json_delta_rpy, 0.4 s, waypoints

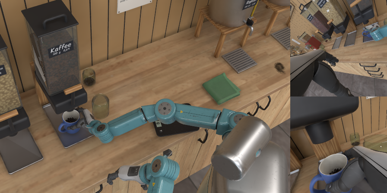R 774 -239 67, 82 10 -56, 12 -99 0, 70, tips 15 5 124, 21 90 125, 4 91 125. L 426 119 337, 0 0 -100, -100 0 0, 96, tips 15 12 123, 21 -106 124, 4 -106 125. Camera 355 661 1541, 6 -61 -79, -97 -22 9

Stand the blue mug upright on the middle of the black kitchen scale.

{"right": {"position": {"x": -0.4, "y": -0.1, "z": 21.5}, "rotation": {"roll": -0.3, "pitch": 0.1, "yaw": 0.4}, "grip": 0.58, "thumb": {"thumb_x": 2.1, "thumb_y": 39.7, "thumb_z": -7.0}, "index": {"index_x": 0.1, "index_y": -27.0, "index_z": -3.0}, "middle": {"middle_x": 0.2, "middle_y": -13.0, "middle_z": -1.5}}, "left": {"position": {"x": 0.1, "y": 0.2, "z": -0.1}}}
